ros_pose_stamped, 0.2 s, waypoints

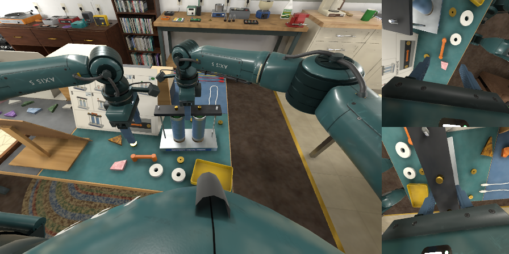R 515 61 994, 0 -1 -100, 99 11 0, 48. L 393 215 1017, 0 1 -100, -99 -11 0, 72. Base. Head 6 49. Camera 107 8 1376, 66 7 -75, 10 -99 0
right_pose: {position: {x: 0.5148, y: 0.0608, z: 0.9941}, orientation: {x: 0.667, y: 0.745, z: -0.002, w: 0.002}}
right_gripper: {position: 0.0477}
left_pose: {position: {x: 0.3932, y: 0.2154, z: 1.0167}, orientation: {x: -0.744, y: 0.668, z: 0.000, w: 0.004}}
left_gripper: {position: 0.0720}
base: {forward: 0.0000, left: 0.0000, turn_left: 0.000}
head: {pan: 0.101, tilt: 0.852}

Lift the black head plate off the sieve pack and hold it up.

right_pose: {position: {x: 0.5145, y: 0.0608, z: 0.9952}, orientation: {x: 0.665, y: 0.747, z: -0.003, w: 0.001}}
right_gripper: {position: 0.0356}
left_pose: {position: {x: 0.3936, y: 0.2151, z: 1.0161}, orientation: {x: -0.744, y: 0.668, z: 0.000, w: 0.004}}
base: {forward: 0.0001, left: 0.0003, turn_left: 0.000}
head: {pan: 0.095, tilt: 0.849}
